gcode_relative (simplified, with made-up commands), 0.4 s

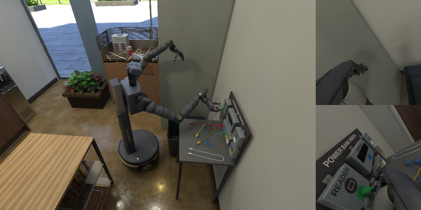R 682 -539 218, 76 -62 -20, -64 -76 -9, 21, tips 17 22 107, 17 72 107, 7 44 78, -10 40 66, -21 39 60. L 605 85 449, 0 0 -100, -100 0 0, 96, tips 15 12 123, 21 -106 124, 4 -106 125, -13 -107 122, -28 -104 102. Base. Camera -275 -1276 1142, 32 71 -63, 90 -43 -3

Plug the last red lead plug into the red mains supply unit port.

T1 G91 G1 X-30.7 Y23.4 Z1.5 A2.7 B3.3 C17.5 S20.9
T1 M100 (middle) -0.1 -1.5 -4.7
M100 (base) 0.2 0.0 -0.1
